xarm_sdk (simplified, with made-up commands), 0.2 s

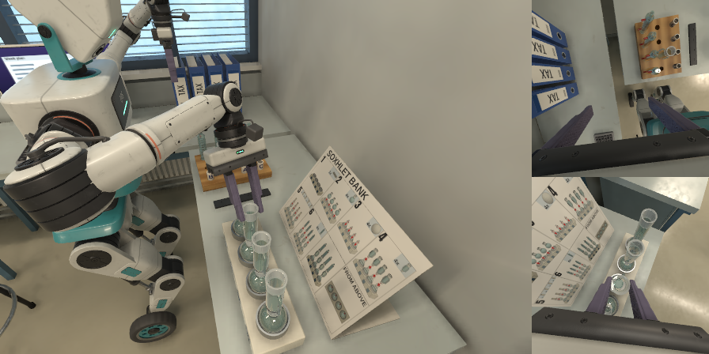R 420 -413 236, 10 -35 -93, -97 -26 0, 39. L 300 300 352, 0 0 -100, 0 -100 0, 128. Base. Camera 322 -805 672, 25 73 -63, 95 -31 2
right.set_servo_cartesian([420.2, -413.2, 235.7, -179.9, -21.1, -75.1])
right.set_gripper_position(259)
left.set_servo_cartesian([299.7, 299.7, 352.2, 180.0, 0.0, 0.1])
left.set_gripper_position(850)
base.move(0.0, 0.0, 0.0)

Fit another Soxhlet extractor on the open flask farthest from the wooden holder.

right.set_servo_cartesian([420.2, -413.3, 234.7, -179.8, -21.2, -75.6])
right.set_gripper_position(412)
left.set_servo_cartesian([299.8, 299.3, 352.1, 180.0, 0.0, 0.1])
base.move(-0.3, 0.0, 0.0)
